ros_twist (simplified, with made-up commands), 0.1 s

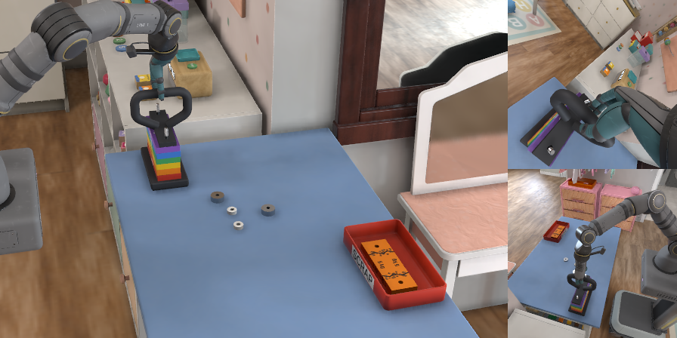R 476 269 207, 2 -24 -97, 3 97 -24, 17, tips 13 25 104, 20 54 105, 6 55 105. Base. Camera 209 -1489 1081, 23 82 -52, 96 -26 2

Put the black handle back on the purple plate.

twist: {linear: {x: 0.000, y: 0.000, z: 0.000}, angular: {x: 0.00, y: 0.00, z: 0.00}}
gripper: {position: 0.023}
thumb: {thumb_x: 0.000, thumb_y: -0.029, thumb_z: 0.005}
index: {index_x: 0.001, index_y: 0.028, index_z: -0.001}
middle: {middle_x: 0.001, middle_y: 0.028, middle_z: 0.000}
cmd_vel: {linear: {x: 0.000, y: 0.000}, angular: {z: 0.00}}
